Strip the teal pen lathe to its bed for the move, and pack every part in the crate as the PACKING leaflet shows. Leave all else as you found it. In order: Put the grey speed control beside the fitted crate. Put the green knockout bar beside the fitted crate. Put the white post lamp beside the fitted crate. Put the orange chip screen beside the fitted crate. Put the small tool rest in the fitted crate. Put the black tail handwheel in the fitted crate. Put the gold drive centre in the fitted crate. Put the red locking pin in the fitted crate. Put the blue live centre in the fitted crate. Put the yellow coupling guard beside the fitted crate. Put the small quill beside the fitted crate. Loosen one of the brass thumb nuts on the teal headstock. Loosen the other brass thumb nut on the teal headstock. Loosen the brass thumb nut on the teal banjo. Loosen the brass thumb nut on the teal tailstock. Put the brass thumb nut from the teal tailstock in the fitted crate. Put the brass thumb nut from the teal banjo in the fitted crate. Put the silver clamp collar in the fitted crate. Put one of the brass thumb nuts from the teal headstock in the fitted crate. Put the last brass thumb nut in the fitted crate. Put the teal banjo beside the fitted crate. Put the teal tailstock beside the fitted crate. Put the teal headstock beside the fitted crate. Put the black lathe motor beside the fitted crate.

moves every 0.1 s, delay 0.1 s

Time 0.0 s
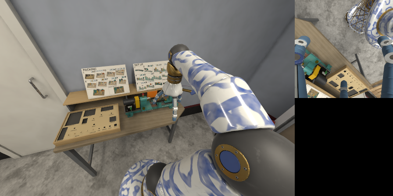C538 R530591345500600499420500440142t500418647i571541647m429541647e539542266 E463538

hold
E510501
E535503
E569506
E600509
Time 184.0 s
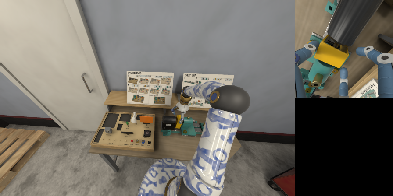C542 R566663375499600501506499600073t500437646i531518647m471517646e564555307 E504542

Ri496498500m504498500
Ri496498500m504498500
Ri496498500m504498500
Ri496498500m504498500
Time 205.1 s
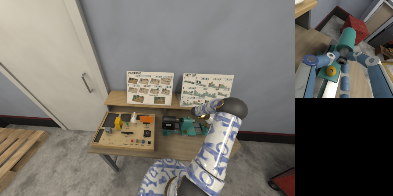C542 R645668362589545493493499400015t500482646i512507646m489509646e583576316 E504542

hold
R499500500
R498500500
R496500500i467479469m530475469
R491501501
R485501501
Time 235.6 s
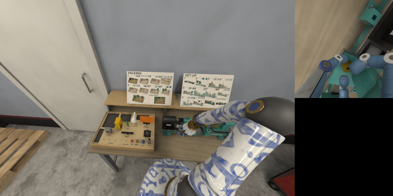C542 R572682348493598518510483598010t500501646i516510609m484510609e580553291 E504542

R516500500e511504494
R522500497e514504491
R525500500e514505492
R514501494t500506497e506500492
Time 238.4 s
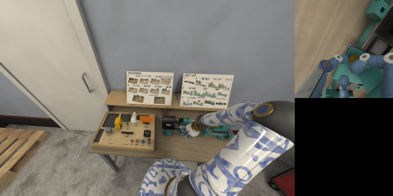C542 R575682345493598518510482598010t500502646i516510609m484510609e583553288 E504542

R492499519e498505512
R507499511e506505503
R517500500e511504494
R522500497e514504491
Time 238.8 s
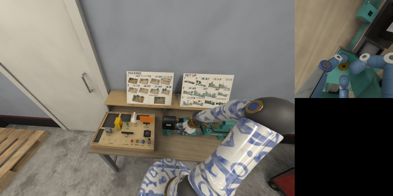C542 R573682349493598518509483598010t500499647i516510609m484510609e581554292 E504542

R525500500e513505492
R514501494t500506497e506500492
R498500485t500507496e496494492
R482499487e487491500
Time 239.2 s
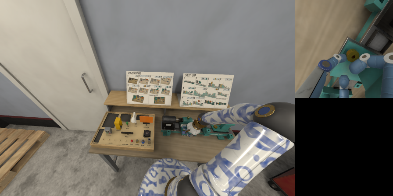C542 R579682347493598518510483598009t500500647i516510609m484510609e585555288 E504542

R474500498t500500501e483493509
R480500513t500499501e488500514
R492500519e498505512
R506500511e506506503
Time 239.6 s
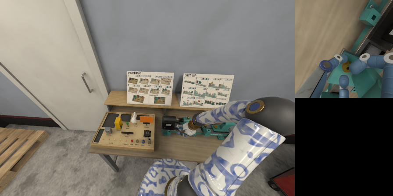C542 R572682348494598518510483598010t500501647i516510609m484510609e580552291 E504542

R517500500e511504494
R522499497e514504491
R525500500e514504492
R514501494t500506497e506500492
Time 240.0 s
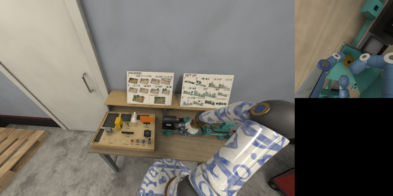C542 R578682349493598518510483598013t500495649i516510609m484510609e584554290 E504542

R498500485t500507497e496494492
R482499487e487491500
R475500498t500500499e483493509
R480500513t500499500e488500513
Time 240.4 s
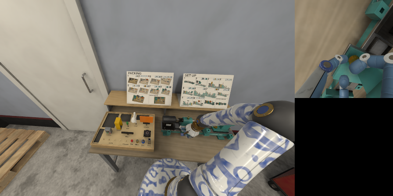C542 R575682345493598518510482598010t500502646i516510609m484510609e583553288 E504542

R492500519e498505512
R506499511t500499501e506505503
R516499500e511503494
R522500497e513504491
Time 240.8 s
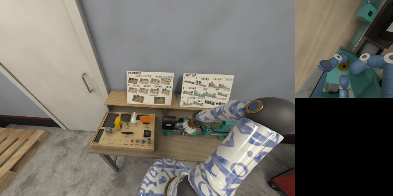C542 R574682349493598518509483598011t500498648i516510609m484510609e583554291 E504542

R525501500e513505492
R514501494t500506497e506500492
R498500486t500507497e496494493
R479501494e486494506
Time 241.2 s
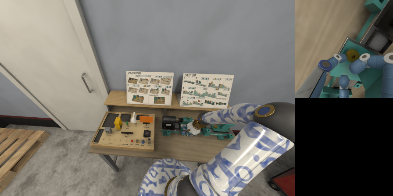C542 R579682347493598518510483598009t500500647i516510609m484510609e585555288 E504542

R469504509t500500499e482498519
R477503512t500499500e487500517
R491501505e495500506
Rt500499501e499500501
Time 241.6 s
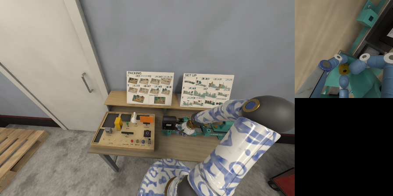C542 R570683348493598518510483598010t500501646i516510609m484510609e580553292 E504542

hold
hold
R502497503
R505495506
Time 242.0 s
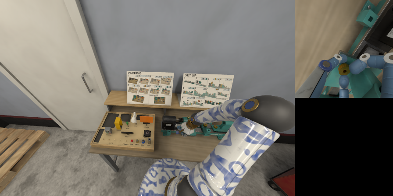C542 R570683349493598518510483598009t500500647i516510609m484510609e579553293 E504542

R512497502
R518499497
R522500497
R523500500t500504498
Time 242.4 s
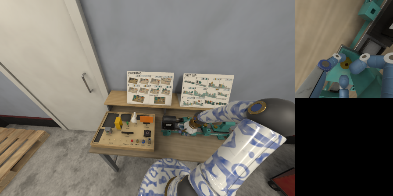C542 R575682349493598518510483598012t500496649i516510609m484510609e582554291 E504542

R512501494
R497501485t500506497
R482500488t500502499
R474500499
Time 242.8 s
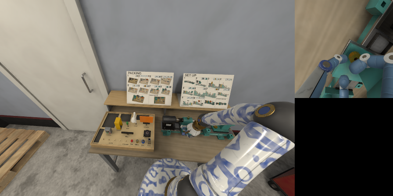C542 R578682345493598518510482598010t500501646i516510609m484510609e584554288 E504542

R480500512t500499501
R492499519
R506499511e508506502
R516500500e513504493
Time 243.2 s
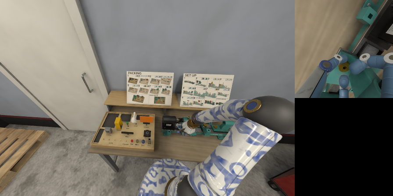C542 R572682350493598518510483598009t500500647i516510609m484510609e580553292 E504542

R522500497e514504491
R523500500t500503498e513505492
R513501495e506500492
R498501486t500506497e497494493
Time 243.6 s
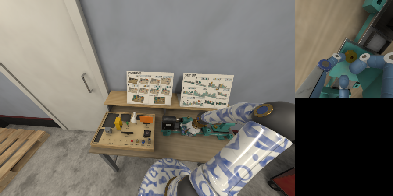C542 R579682349493598518510483598011t500497648i516510609m484510609e585555289 E504542

R482500487e487491500
R474499498t500501500e483493508
R480499512t500499500e488499513
R492500519e498505512
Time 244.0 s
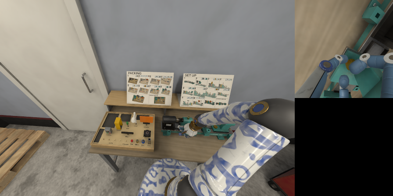C542 R572682346493598518510482598010t500501646i516510609m484510609e581552289 E504542

R506500511t500499500e507506504
R516500500e511504494
R522499497e513504491
R524500500e513505492
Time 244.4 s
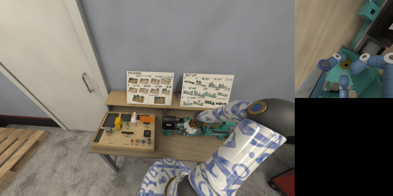C542 R575682349493598518510483598012t500496648i516510609m484510609e583554291 E504542

R513501494e506500493
R500500485t500505498e497494491
R495496486t500503499e494492491
R496492493t500501500e495494492
